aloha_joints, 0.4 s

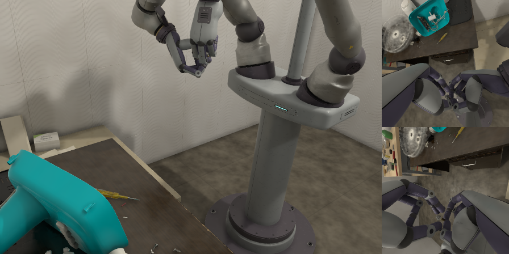R joints -14 45 74 39 76 34, 461 38 1000, -68 73 -4, 40 33 -85, 0, tips 17 42 113, 24 57 114, 5 32 80, -11 28 71. L joints -33 40 70 -20 84 67, 490 37 1027, -52 -24 -82, -70 -43 57, 17, tips 16 -35 137, 24 -68 138, 5 -69 138, -11 -30 88. Camera 1171 747 1340, -58 -65 -49, -76 65 5
[-0.576, 0.698, 1.217, -0.351, 1.470, 1.166, 0.16, 0.016, -0.035, 0.137, 0.024, -0.068, 0.138, 0.005, -0.069, 0.138, -0.011, -0.030, 0.088, -0.240, 0.790, 1.283, 0.673, 1.332, 0.588, 0.00, 0.017, 0.042, 0.113, 0.024, 0.057, 0.114, 0.005, 0.032, 0.080, -0.011, 0.028, 0.071]

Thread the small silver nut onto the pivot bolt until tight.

[-0.575, 0.703, 1.210, -0.352, 1.478, 1.168, 0.08, 0.016, -0.039, 0.138, 0.023, -0.062, 0.138, 0.005, -0.063, 0.138, -0.011, -0.030, 0.088, -0.240, 0.790, 1.283, 0.673, 1.331, 0.589, 0.00, 0.017, 0.045, 0.110, 0.024, 0.054, 0.113, 0.005, 0.032, 0.080, -0.011, 0.028, 0.071]
